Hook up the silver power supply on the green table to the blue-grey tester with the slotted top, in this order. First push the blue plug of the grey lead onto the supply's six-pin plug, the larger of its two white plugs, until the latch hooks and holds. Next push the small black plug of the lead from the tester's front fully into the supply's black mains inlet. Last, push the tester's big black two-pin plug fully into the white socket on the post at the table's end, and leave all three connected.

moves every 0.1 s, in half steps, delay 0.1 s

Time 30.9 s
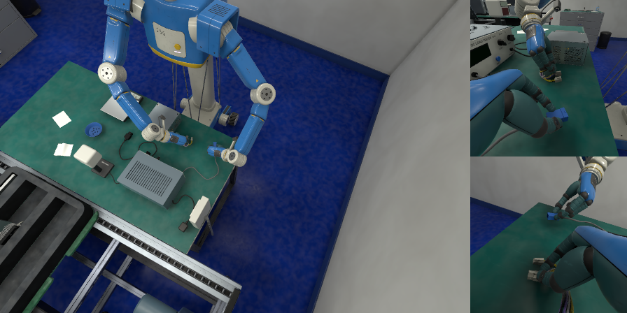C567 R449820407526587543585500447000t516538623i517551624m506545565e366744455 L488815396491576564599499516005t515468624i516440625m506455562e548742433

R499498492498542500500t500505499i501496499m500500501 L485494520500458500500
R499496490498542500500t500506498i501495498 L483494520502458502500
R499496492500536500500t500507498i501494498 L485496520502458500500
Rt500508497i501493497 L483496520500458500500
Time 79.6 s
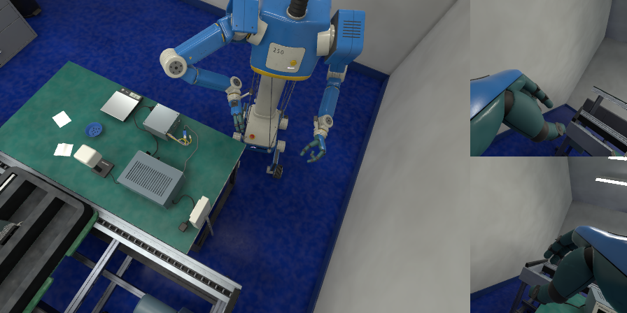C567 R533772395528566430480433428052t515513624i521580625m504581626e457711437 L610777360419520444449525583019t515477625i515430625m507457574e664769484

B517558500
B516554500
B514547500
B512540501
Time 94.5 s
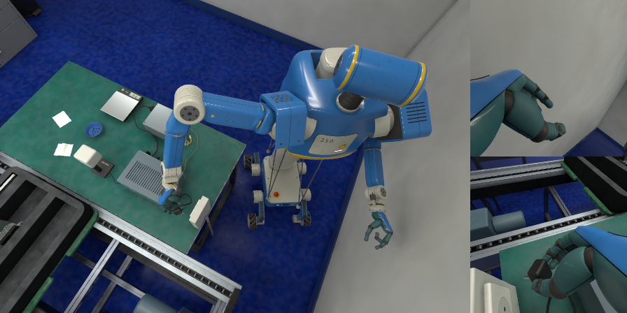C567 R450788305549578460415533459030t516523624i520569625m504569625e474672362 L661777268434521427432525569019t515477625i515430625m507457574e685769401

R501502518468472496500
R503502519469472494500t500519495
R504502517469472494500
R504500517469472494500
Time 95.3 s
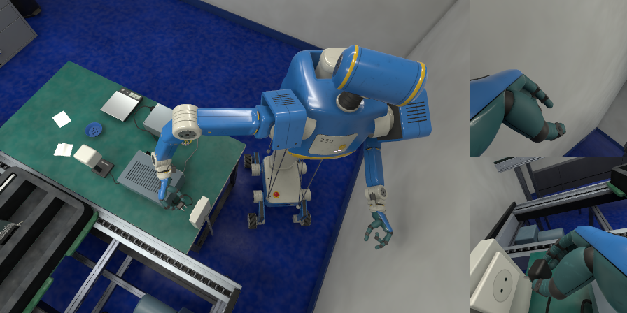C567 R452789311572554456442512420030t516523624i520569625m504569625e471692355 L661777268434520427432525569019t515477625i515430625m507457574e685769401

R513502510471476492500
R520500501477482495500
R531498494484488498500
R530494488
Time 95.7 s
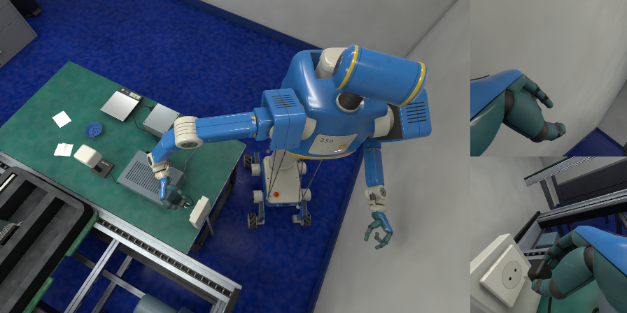C567 R455789312579545459452502412030t516523624i520569625m504569625e471702354 L661777268434521427432525569019t515477625i515430625m507457574e685769401

R519494493t499519495i500488497
hold
hold
hold
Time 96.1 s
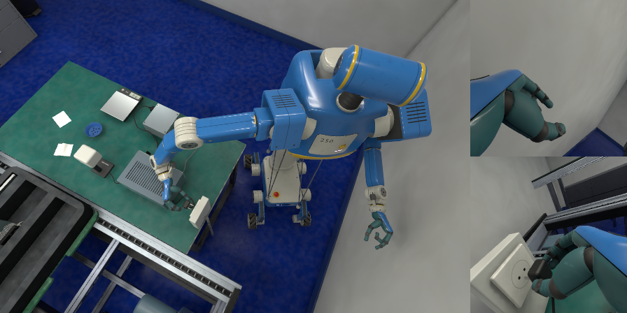C567 R458789310580544459454501411030t515523624i521569625m504569625e471701354 L661777268434520427432525569019t515477625i515430625m507457574e685769401

R506496501498500500500
R512496500496500499500
R514496498494500499500
R514496498494498499500
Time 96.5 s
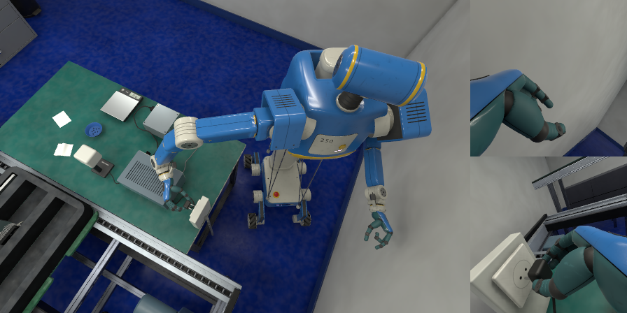C567 R459789310580543458454499411030t515523624i521569625m504569625e471701354 L661777268434520427432525569019t515477625i515430625m507457574e685769401

R512498498
R509500495
R505502495
R505502495
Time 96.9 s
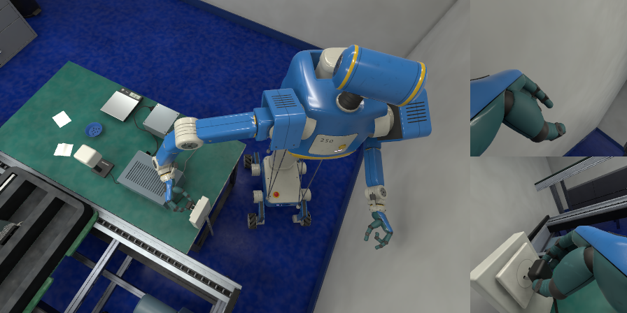C567 R461790309580542458454498411030t515523624i521569625m504569625e471702353 L661777268434520427432525569019t515477625i515430625m507457574e685769401

R505500495
R507500495
R509498495
R511498495
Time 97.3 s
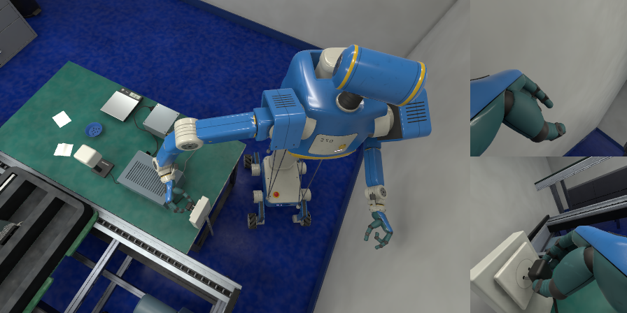C567 R461790309580542458454498411030t514523624i521568625m504569625e471702353 L661777268434520427432525569019t515477625i515430625m507457574e685769401

hold
hold
hold
hold
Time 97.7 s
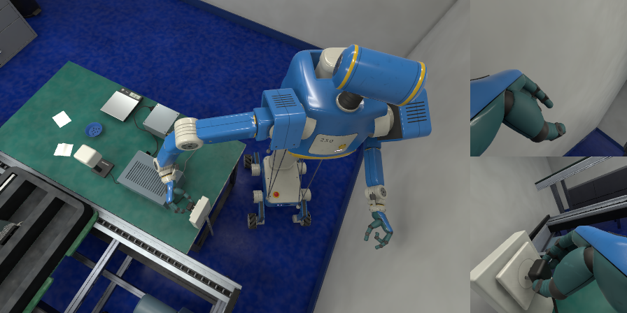C567 R462790308580542458454498411030t514523624i521568625m504569625e471702353 L661777268434520427432525569019t515477625i515430625m507457574e685769401

hold
R504498499t502530490i500481494m501490496
R506498499t504539484i499475491m501486495
R510496497t504540483i499474490
R513496494t504541482i499472489m500484494
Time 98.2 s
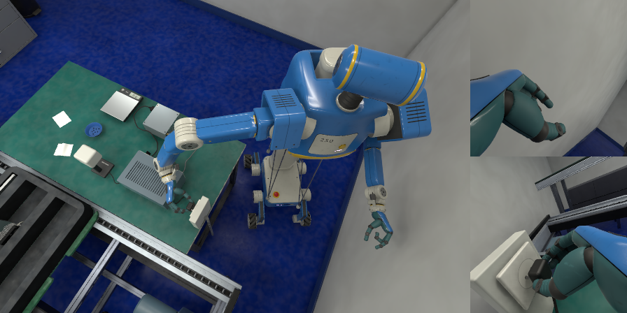C567 R462790308580542458454498411029t514524624i520568625m504569625e471701353 L661777268434520427432525569019t515477625i515430625m507457574e685769401

R517498492t504540483
R519498491
R524498489
R524498489
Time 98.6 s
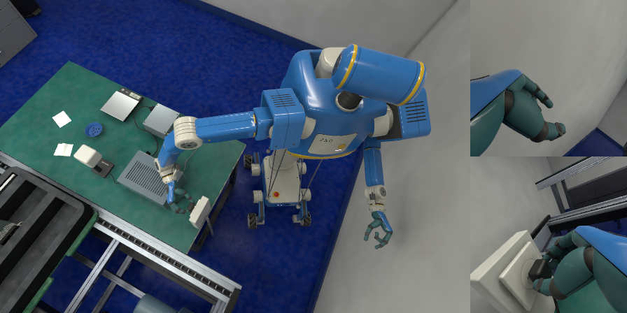C567 R464790307580543458454498411029t514524624i521568625m504569625e471700353 L661777268434520427432525569019t515477625i515430625m507457574e685769401

R524500489
R526500487
R530500486
R533500482t506541482
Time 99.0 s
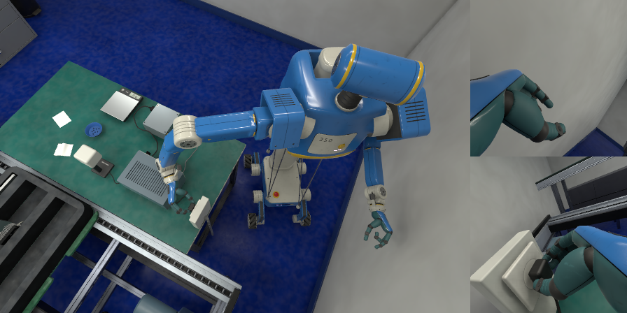C567 R465790307580543458454498411029t514524624i521568625m504569625e471698353 L660776268434520427432525569019t515477625i515430625m507457574e685769401

R537500481
R539500481
R534500485
R532502484
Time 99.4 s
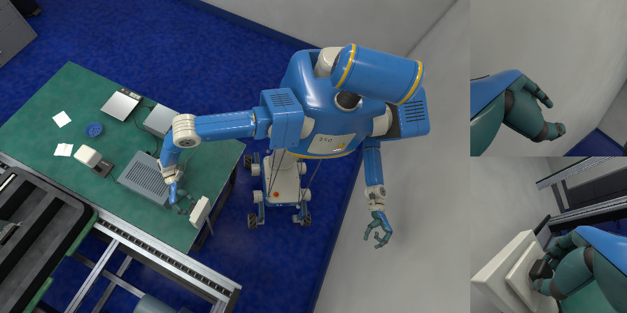C567 R466789307579543458454498411029t514524624i521568625m503568625e471697353 L660776269434520427432525569019t515477625i515430625m507457574e685769401

hold
hold
R526500487
R517500492
R510498497500500500500
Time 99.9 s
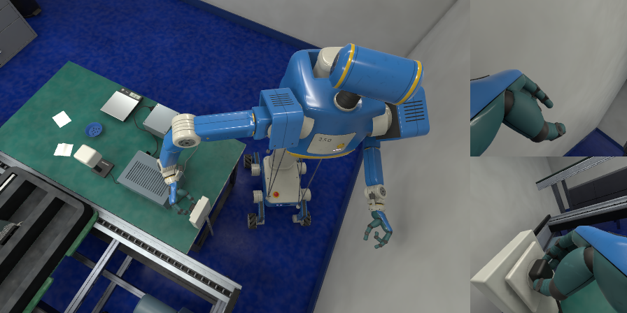C567 R465789307580543458454498411029t514524624i521568625m504568625e471697353 L660776269434520427432525569019t515477625i515430625m507457574e685769401

R504496503
hold
hold
hold
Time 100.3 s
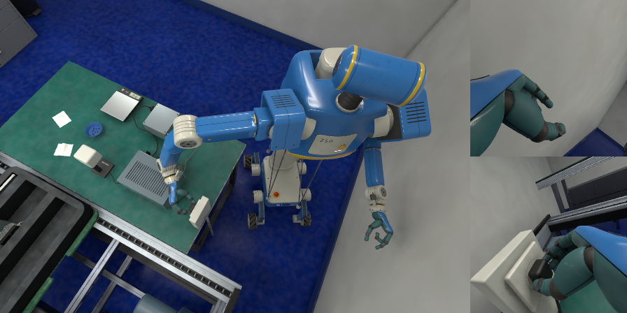C567 R465789307579544458454498411029t514524624i521568625m504568625e471698353 L661777268434521427432525569019t515477625i515430625m507457574e685769401

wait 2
Rt502522494i500486496m501492498
Rt499500500i500499500m500499500
Rt500498500i500502500m500502500
Rt500496500i500504500m500504500
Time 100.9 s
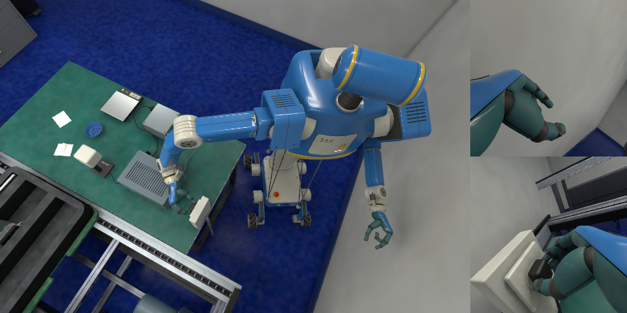C567 R465789307579544458454498411033t514522624i521570625m504570625e471698353 L661777268434521427432525569019t515477625i515430625m507457574e685769401

Rt501490500i500510500m500510500
R504498503t501487500i500515500m500514500
Rt501492500i500509500m500508500
Rt500498500i500503500
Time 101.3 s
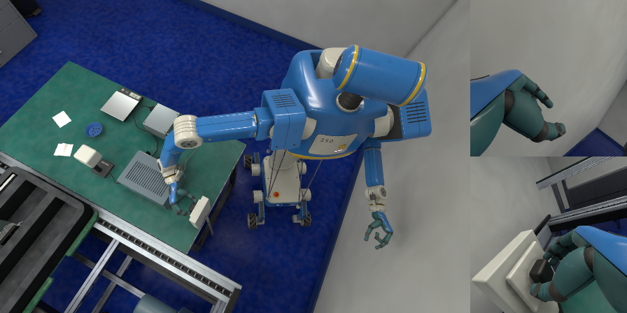C567 R466789307580543458454498411057t515511624i521583626m504582625e471698353 L661777268434520427432525569019t515477625i515430625m507457574e685769401

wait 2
Rt500501500i500499500
hold
R495496503e501504490
R487494508e501506492
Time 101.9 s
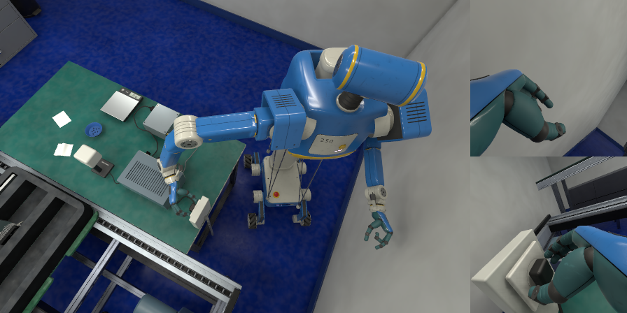C567 R465789307580543458454498411054t515512624i521581626m504582625e471699353 L661777268434520427432525569019t515477625i515430625m507457574e685769401

R478490511
R476486515
R473478516
R473470518
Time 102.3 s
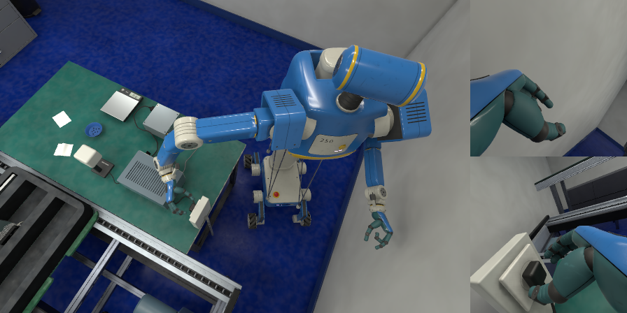C567 R461787309580543458454498411054t515512624i521581626m504582625e471699353 L661777268434520427432525569019t515477625i515430625m507457574e685769401

R469458520
R465446521
R458432522
R456426524
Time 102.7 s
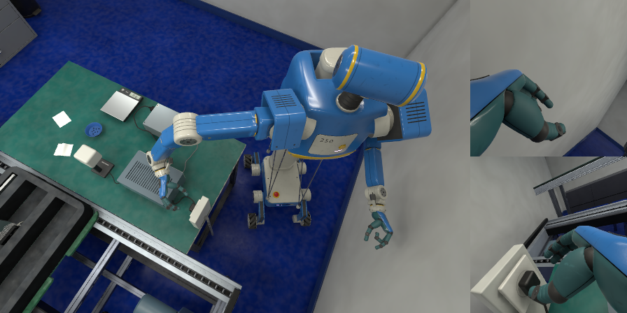C567 R453777313579543458454498411054t515512624i521581626m504582625e471694355 L661777268434520427432525569019t515477625i515430625m507457574e685769401

R465438521
R480462513
hold
R502496500
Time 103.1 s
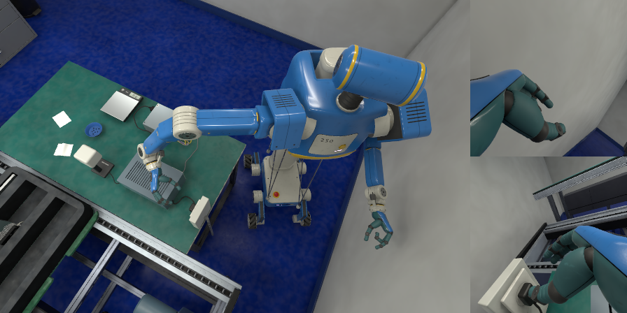C567 R449771315580543458454498411054t515512624i521581626m504582625e471690357 L661777268434520427432525569019t515477625i515430625m507457574e685769401

hold
hold
hold
hold
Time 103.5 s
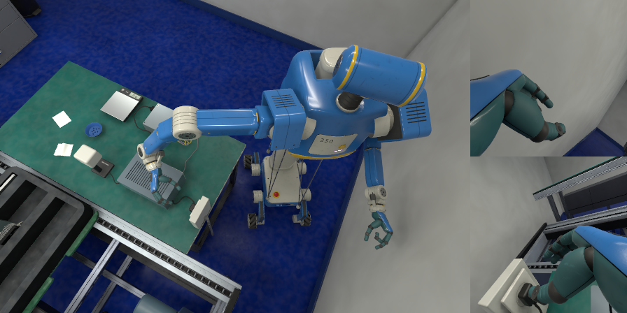C567 R449771315580543458454498411054t515512624i521581626m504582625e471690357 L661777268434520427432525569019t515477625i515430625m507457574e685769401

hold
hold
hold
hold
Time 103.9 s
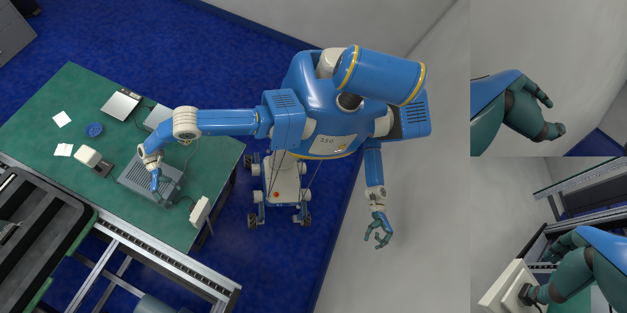C567 R449771315580543458454498411054t515512624i521581626m504582625e471690357 L661777268434520427432525569019t515477625i515430625m507457574e685769401

done
